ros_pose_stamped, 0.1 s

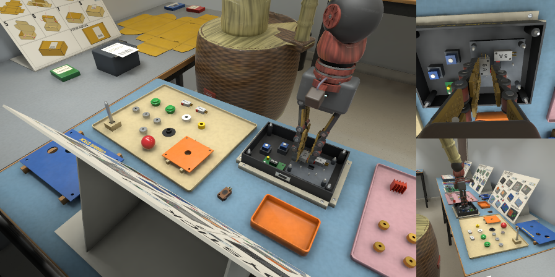R 330 445 48, 9 2 -100, -20 98 1, 17. Camera 764 599 457, -51 -55 -66, -72 69 -1
pose: {position: {x: 0.3298, y: 0.4451, z: 0.0475}, orientation: {x: -0.102, y: 0.994, z: 0.008, w: 0.047}}
gripper: {position: 0.0175}

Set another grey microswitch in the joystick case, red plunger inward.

pose: {position: {x: 0.3294, y: 0.4457, z: 0.0438}, orientation: {x: -0.102, y: 0.994, z: 0.007, w: 0.047}}
gripper: {position: 0.0097}
